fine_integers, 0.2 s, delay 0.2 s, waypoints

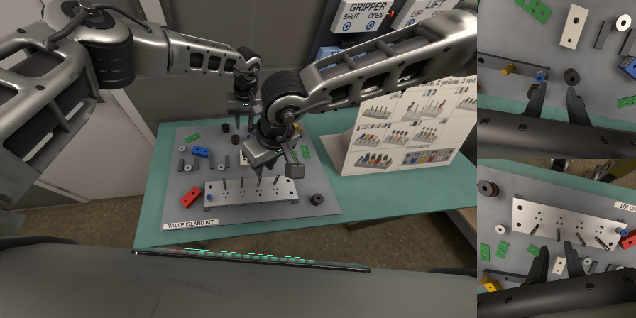R 318 -48 970, 0 0 -100, -57 82 0, 26. L 522 12 917, 0 0 -100, -16 99 0, 33. Base. Head 4 57. Camera 110 5 1330, 54 4 -84, 7 -100 0
31760,-4774,96953,-9332,29975,34,2555,52157,1226,91665,2472,-31272,-13,3288,0,0,0,667,9984

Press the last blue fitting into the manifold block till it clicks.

35600,-14731,96582,-13846,28254,3,2555,52829,-1824,90127,2463,-31366,53,3288,2,-31,3,665,9982
